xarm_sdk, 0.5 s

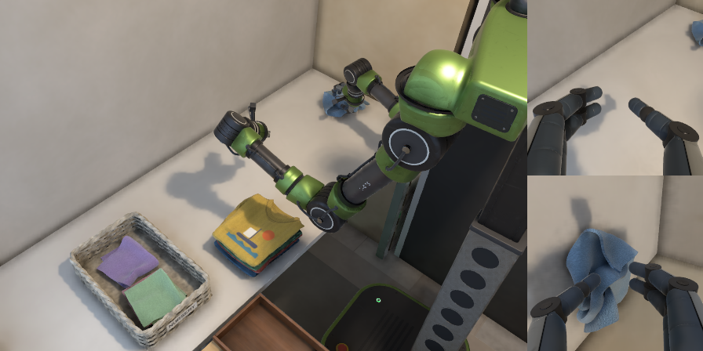R 606 -410 886, 62 -38 -68, 68 -17 71, 35, tips 0 -27 146, 12 26 147, -12 25 147. L 650 75 1013, 56 -49 -66, -74 -65 -14, 33, tips 0 26 145, 12 -24 147, -12 -24 147. Base. Camera -140 978 2050, 44 -54 -72, -77 -64 1
right.set_servo_cartesian([605.8, -409.8, 886.2, 133.8, 8.9, 66.9])
right.set_gripper_position(236)
right.move_thumb(0.0, -26.9, 145.8)
right.move_index(11.5, 25.5, 147.0)
right.move_middle(-11.5, 24.9, 147.3)
left.set_servo_cartesian([649.9, 75.1, 1013.1, -167.9, -47.2, -57.6])
left.set_gripper_position(221)
left.move_thumb(0.0, 25.5, 145.5)
left.move_index(11.5, -24.3, 146.9)
left.move_middle(-11.5, -24.5, 146.7)
base.move(0.0, 0.0, 0.0)

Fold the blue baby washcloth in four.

right.set_servo_cartesian([628.3, -421.4, 862.7, 132.7, 10.6, 63.2])
right.set_gripper_position(237)
right.move_thumb(0.0, -27.0, 145.8)
right.move_index(11.5, 25.7, 147.0)
right.move_middle(-11.5, 24.2, 147.1)
left.set_servo_cartesian([649.9, 74.9, 1013.4, -167.9, -47.2, -57.6])
left.set_gripper_position(220)
left.move_thumb(0.0, 25.6, 145.4)
left.move_index(11.5, -24.4, 146.8)
left.move_middle(-11.5, -24.6, 146.7)
base.move(0.0, -0.1, 0.0)
